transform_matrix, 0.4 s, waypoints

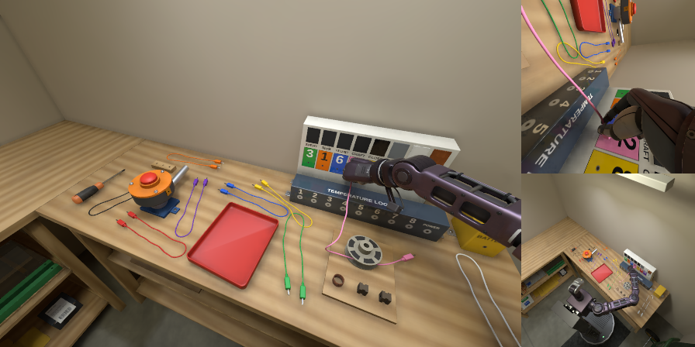R 662 -154 129, 65 -13 -75, 20 98 0, 0, tips 13 32 105, 14 46 106, 5 37 55, -8 34 50, -18 33 45. Base. Head 11 40. Camera 134 15 553, 75 15 -64, 20 -98 0
matrix: -0.731 0.203 0.652 0.662 0.152 0.979 -0.135 -0.154 -0.665 0.001 -0.747 0.129; gripper: 0.000; thumb: 0.013 0.032 0.105; index: 0.014 0.046 0.106; middle: 0.005 0.037 0.055; ring: -0.008 0.034 0.050; little: -0.018 0.033 0.045
base: 0.000 0.000 0.000
head: 0.200 0.691

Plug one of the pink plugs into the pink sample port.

matrix: -0.729 0.203 0.653 0.674 0.152 0.979 -0.135 -0.159 -0.667 0.000 -0.745 0.131; thumb: 0.014 0.048 0.099; index: 0.016 0.031 0.100; middle: 0.005 0.038 0.053; ring: -0.009 0.035 0.048; little: -0.017 0.034 0.044
